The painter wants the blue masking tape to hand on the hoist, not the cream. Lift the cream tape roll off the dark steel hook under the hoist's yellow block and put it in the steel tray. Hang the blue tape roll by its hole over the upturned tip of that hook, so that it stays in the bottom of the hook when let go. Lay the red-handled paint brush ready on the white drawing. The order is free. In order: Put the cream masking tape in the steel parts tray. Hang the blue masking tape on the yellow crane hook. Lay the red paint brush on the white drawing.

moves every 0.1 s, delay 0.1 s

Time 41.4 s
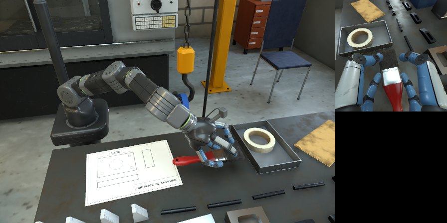C537 R541632375574567496449552432061t500464647i536500647m502541647r459497647e451612454

R439493505500496507500m484471489
R438497505500495508500m483470489r530519488
R437499505500495508500m483469488r531519488
R437501504500495508500m482468488r532519487
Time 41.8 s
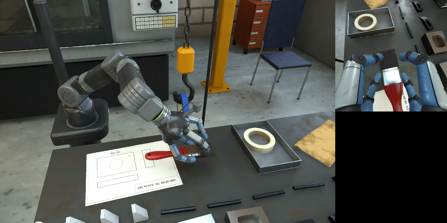C537 R520630377568573499448548429061t500464647i536500647m503541647r459497647e450604462

R436503505500495508500m482468487r532520486
R436505504500495508500m481467487r532520486e494489507
R438507505500495508500m481466486r533520486
R445513504500496507500m480465486r534521485
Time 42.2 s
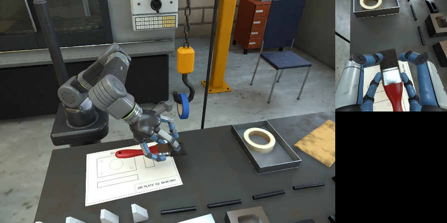C537 R497631379562579503448543426061t500464647i536500647m503541647r460497647e447598466

R456521503500496506500m480465485r534521484
R472529502m479464484r535521484
R485532500m479463484r536522483
R495533500m479463483
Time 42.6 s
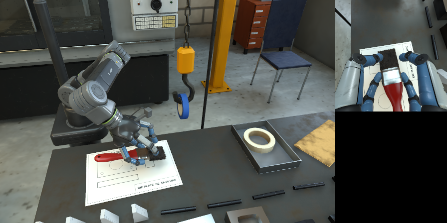C537 R483639380557582505449541424060t500464647i536500647m503541647r460497647e446597468

R498532500m478462483r537522482e509511501
R500526500500500501500m478462482r537523482
R500518500m477461482r538523481
R500509500m477460481
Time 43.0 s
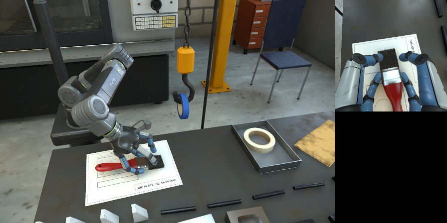C537 R482649380557582505449540424060t500464647i536500647m503540647r460497647e449600468

R500504500m477460480r539524480
Rm476460480
Rr540525479
Rm476461479
